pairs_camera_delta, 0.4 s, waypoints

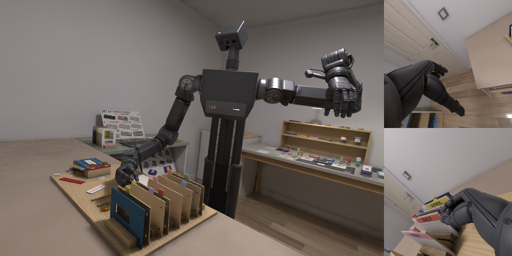R -208 184 708, 72 32 -61, -66 2 -76, 8, tips 12 29 105, 20 49 106, 5 50 105, -8 34 55, -18 33 50. L 429 -45 608, -10 99 12, 29 -8 95, 81, tips 13 10 103, 18 -89 104, 3 -90 105, -11 -90 102, -24 -88 86. Base. Camera 400, 10 -99 -12

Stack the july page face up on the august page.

R: position x=+13 y=+8 z=-17 rotation rx=-0.1 ry=+0.0 rz=+0.0 grip=-1 thumb thumb_x=+0 thumb_y=+0 thumb_z=-1 middle middle_x=+0 middle_y=+0 middle_z=+0 little little_x=+0 little_y=+0 little_z=+0 | L: position x=+0 y=+0 z=+0 rotation rx=+0.0 ry=+0.0 rz=+0.1 | base forward=+0 left=+0 turn_left=+0.0
